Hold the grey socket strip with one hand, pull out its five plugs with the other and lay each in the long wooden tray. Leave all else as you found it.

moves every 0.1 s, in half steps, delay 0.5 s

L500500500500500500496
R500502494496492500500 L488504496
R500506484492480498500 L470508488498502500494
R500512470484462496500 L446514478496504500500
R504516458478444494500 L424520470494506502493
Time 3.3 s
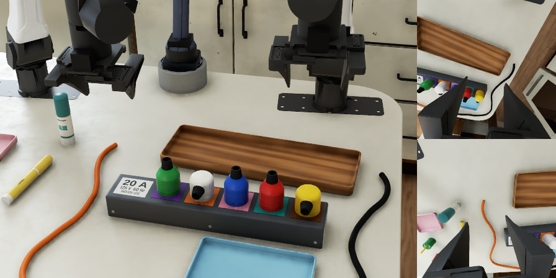C532 R454624479500600500599500486075 L533613461500600500599500485075

R504520446472434492500 L408526466492506502500
R506520442468428490500 L402528464492506500493
R510520440466426486500 L398528464494506500500
R512520438464426482500 L398528464494506502497
R512518438464430478500 L402526464494504502500
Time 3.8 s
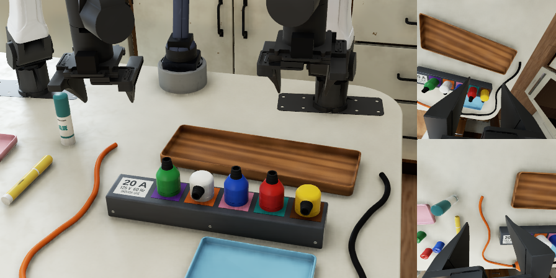C532 R454626474504600492600497507075 L525615457499600499598501483058

R514518438464430474500 L406524462494504500500
R514520436466432468500 L412524464
R514522438466434464500 L420522468498502500500
R512520444468440464500 L432520474
R510518450472448466500 L442516478498500500497
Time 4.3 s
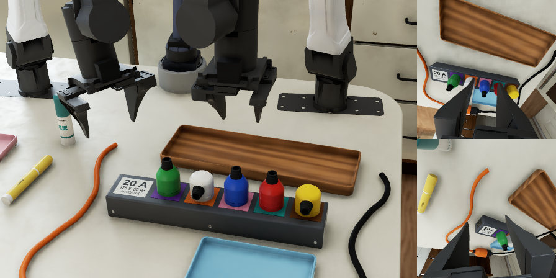C532 R456631460527593473578495562075 L502621449498600493598501478048

R508514460480460470500 L454514482498500500497
R508510470486470476500 L464512484
R504506480492480484500 L476508488
L488504494
R502502496498496498500
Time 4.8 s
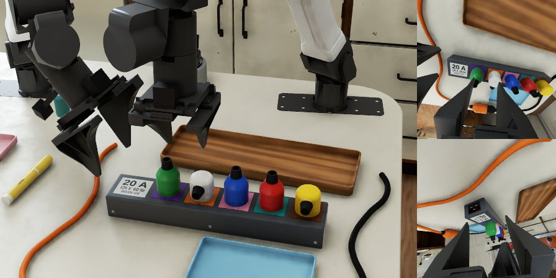C532 R459635446564572474537500593075 L484626441497600491597500476045

hold
R500500500
R506506496 L500514496502500498500
R516518490496498502500 L500532492
R520526488 L500550492502500500500
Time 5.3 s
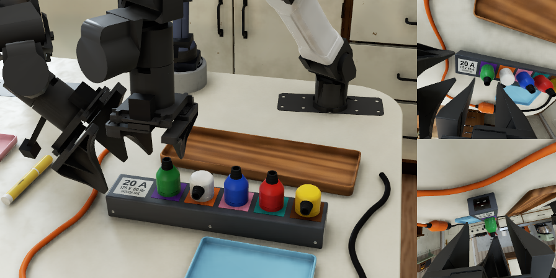C532 R460637442575563480523503597075 L478627439497600491597501476045

R520530490 L500558494
R518530492 L502556496
R514530494 L502546498
R510522496 L500532500
hold
hold
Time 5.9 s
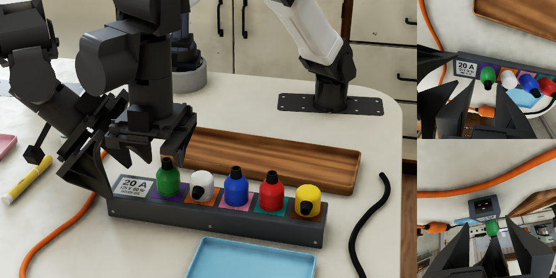C532 R464641440575563479523505597075 L478635438497600492597501476045

R500502500500500500460
R500502500500500500460
R500502500500500500460
R500502496498502500490
R500502498498502500490
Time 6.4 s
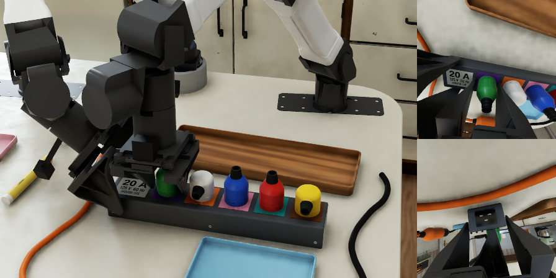C532 R466645439575563480522505597075 L479642438497600492597501476045

R488518508506502506490
R472544528518506516500
R460564548528508524500
R444580566536510530500
R434592580542510536500
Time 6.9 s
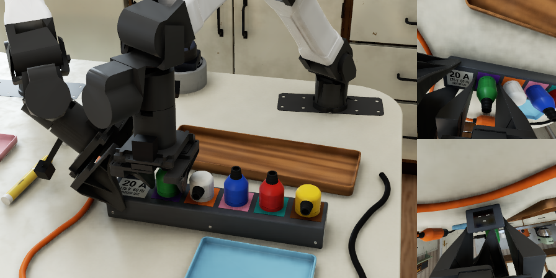C532 R466645440575562480522505597060 L479642438497600492597501476045

R426600592548512542500
R424598592550512542500
R424590590548512542500
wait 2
L500502500500502500460
L500502500500502500460
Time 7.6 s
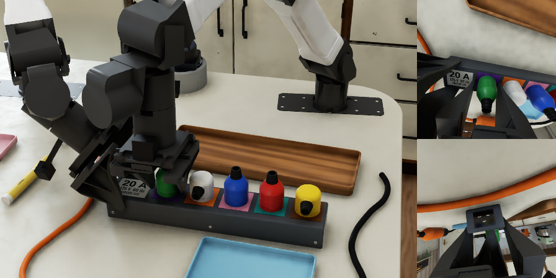C532 R464648441574564481523502597059 L479642438497600492597501476045

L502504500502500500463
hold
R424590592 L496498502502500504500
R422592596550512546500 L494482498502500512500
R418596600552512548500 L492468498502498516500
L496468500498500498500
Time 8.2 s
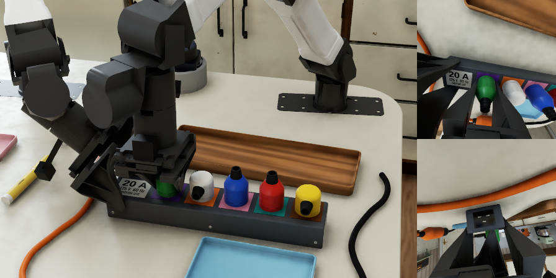C532 R464648441574564481523502597059 L479642438498600492597500476033

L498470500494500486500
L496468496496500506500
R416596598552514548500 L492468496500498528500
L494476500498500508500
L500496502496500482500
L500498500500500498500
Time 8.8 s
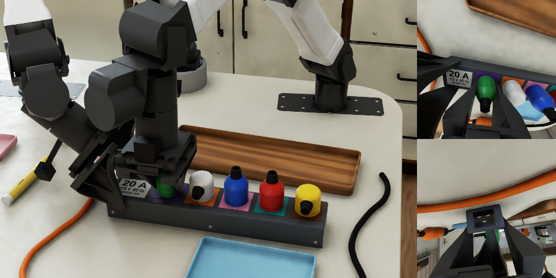C532 R465649442575564481522502597059 L479640438500600493597498476033

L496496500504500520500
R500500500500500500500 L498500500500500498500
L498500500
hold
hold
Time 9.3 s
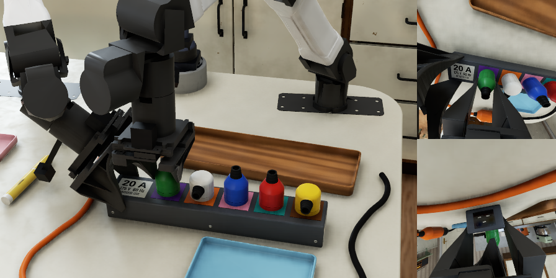C532 R465648442575563481522502597059 L479636437495600492597503476033

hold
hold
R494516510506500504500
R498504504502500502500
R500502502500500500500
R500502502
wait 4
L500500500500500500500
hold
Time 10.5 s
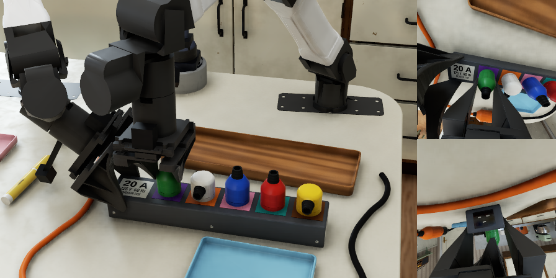C532 R466645440578559479522506597059 L479636437498600491597500476033

hold
L500500500500500500513
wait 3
R494512508506500504500 L500504500
R476534522516504518500 L502514500
R460558540528508528500 L504524502502498500500
R444578560538510536500 L502524502
R436590576544512538500 L502520502
R426600588550514544500
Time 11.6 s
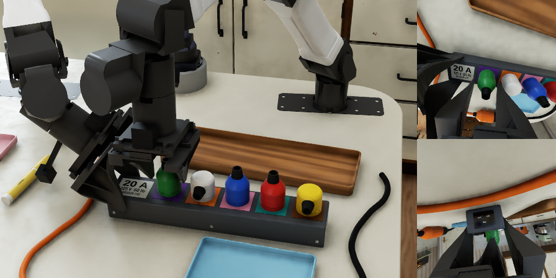C532 R466645440578560479522506597060 L479637437498600491597500477046

R420604596552514546500
R418594592550514546500
hold
hold
L498500498500500500460
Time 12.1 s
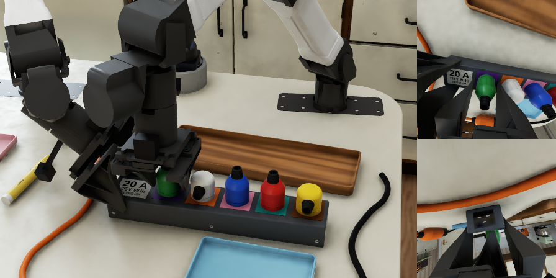C532 R465648441575564482522502598059 L480641438498600492597500477046

L498500498500500500460
L500500498500498500460
L502500500500500500490
R420592594 L500496500500500504490
R416598600554516548500 L496480500500498512490
R412600604556516550500 L494470500500498512500
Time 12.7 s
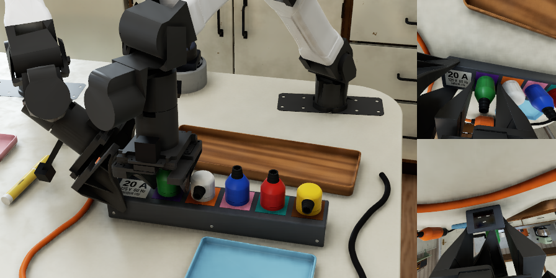C532 R465649441574564482522502598059 L479641437498600492597500477035

R410600604 L498470502496500494500
R412600604 L500472504494500486500
R412600604556516552500 L496470498498498508500
L492470498502498526500
L496472502498498506500
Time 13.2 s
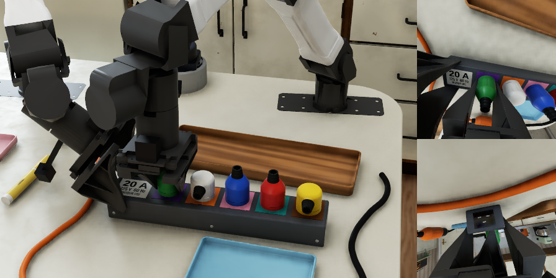C532 R465649441575564482522502598059 L479641437495600493597504478033

L498472502494500486500
L496470498498498504500
L492470498502498528500
L492472500500498520500
L496474502496500500500
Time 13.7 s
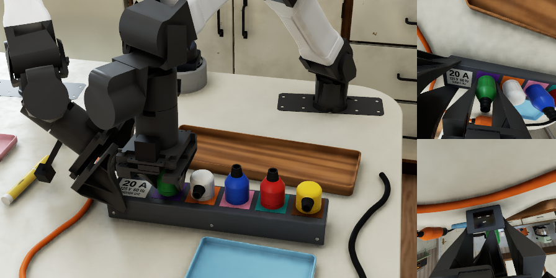C532 R465649442575564482521502598059 L479640438495600493597504478033

L496470500494500494500
hold
hold
R408600602
R406602604558518554500 L496484500498498506500
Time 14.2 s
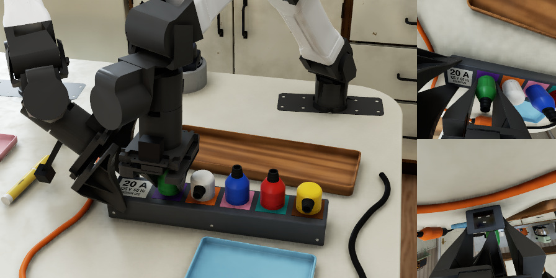C532 R465649442575563482521502598059 L479640437494600494598505478033

R400606612560518558500 L494480498500498514500
R398610620562518560500 L494484500
L502490502498500490500
L506492502496502476500
L504494500498500488500
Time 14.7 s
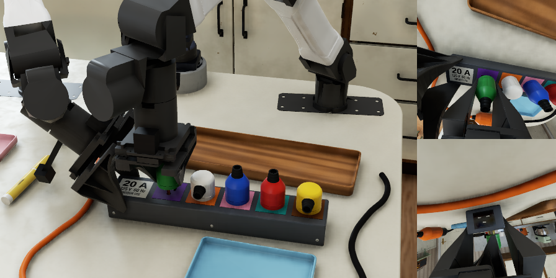C532 R465649442575564482521502598059 L479638438497600492598501478033

L498496500502500508500
L494498502502500512500
hold
hold
R424576580544516544500 L504492506492500502500
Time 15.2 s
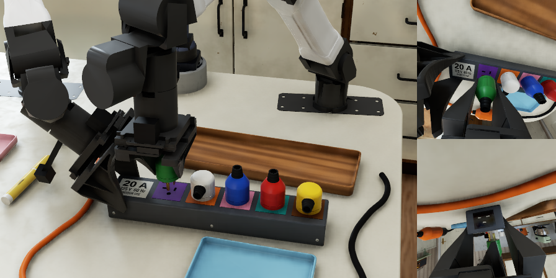C532 R465649442575564483521502598059 L479634437501600491598497478033

R450542542526512528500 L506488516482502504500
R474510514510508514500 L512492538470502508500
R494490494500504504500 L514502562464504510500
R496494496502504504500 L518510580460504510500
R496500500502504506515 L520514588456504510500
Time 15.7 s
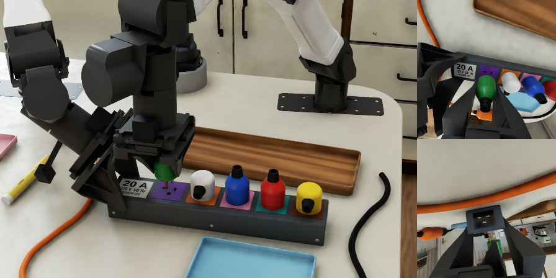C532 R465649442575563482521502598059 L479634438495599490598502478033

L520516594456502510500
R496504500 L520518596456504510500
R510502498504502500500 L520522590456504508500
R526500494 L518524582458502508500
R538500492 L512534560466502508500
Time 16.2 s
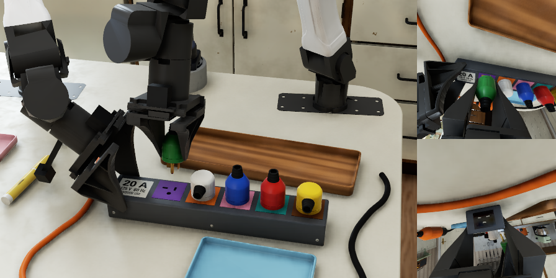C532 R466645439576562479521506598074 L482634452487592462597503475033

R544498490 L506542536476502506500
R548498488 L504542516484500504500
R544500488 L502530502
R530500492 L500518498
L498506498498500500500
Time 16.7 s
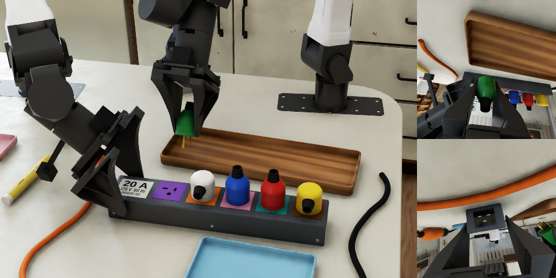C532 R469645439575562479522505597074 L485639471480575437596501471033

hold
hold
R500502498500500500460 L500500496498500502510
R500502498500500500460 L500500496498500502509
R502500498500500500460
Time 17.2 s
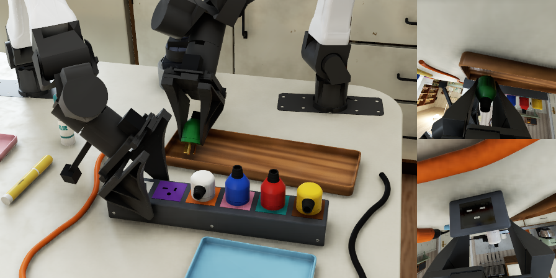C532 R478645437575563480522505597074 L485647474479569431596500470033

R500500498500500500490
R498502500500500500490 L500494498
R490518510508502506490 L500470498502498498500
R478538524516504512500 L504446492506498498500
R464554538522506520500 L526434466516496496500
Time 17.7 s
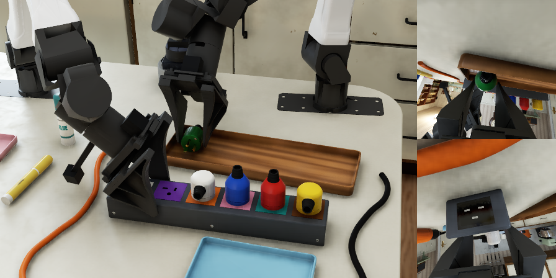C532 R478645437575563480522505597059 L485647474478569431595500470042

R454570552528508524500 L552436434528494492503
R444582564536510530500 L566450402540492488500
R436592574542510536500 L560466382550492486500
R426600584546512542500 L530488374562492484500
R418606592550512544500 L496504378570494484500
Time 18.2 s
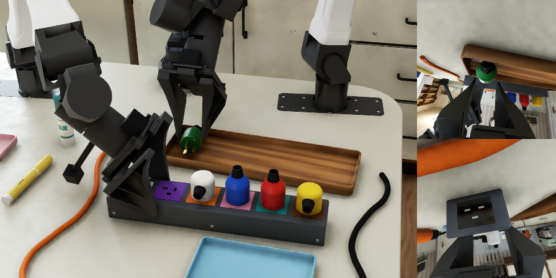C532 R477646437575563480522504597059 L486640473479570432596500471042

R410608598552514548500 L476524398566496486500
R408608604556514550500 L472540424554498488500
R406608604556514552500 L482550458532498492500
L492548480
L500532494504500498500
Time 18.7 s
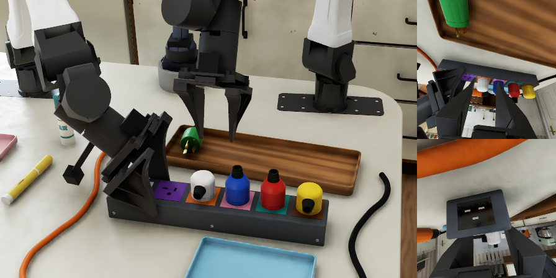C532 R477648438574564481522503597059 L496632448491592462597500477045

hold
L498506500
hold
L500502500502500502460
L500502500502500500460
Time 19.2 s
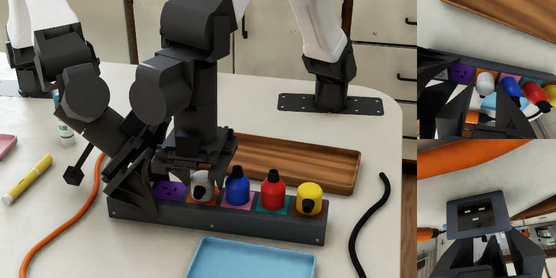C532 R477649439574564481522502597059 L492640435498600491598500479045

L500502500500500500466
hold
L500498500500502502500
R402610606558514554500 L494482498502502512500
R398614610560516556500 L490466498502502518500
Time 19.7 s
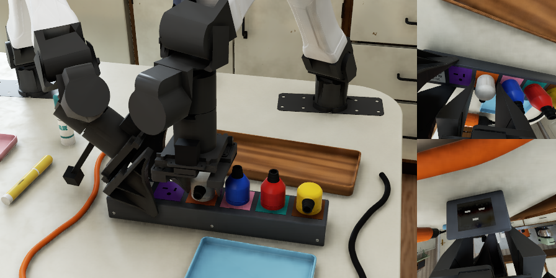C532 R477649439574564482522502597059 L492641435497600492598501479034

R398614612 L492466500498502502500
L496468502494502484500
L494468498496500504500
L490468496502500530500
R396614610 L492470500498502514500
L496470502494502486500
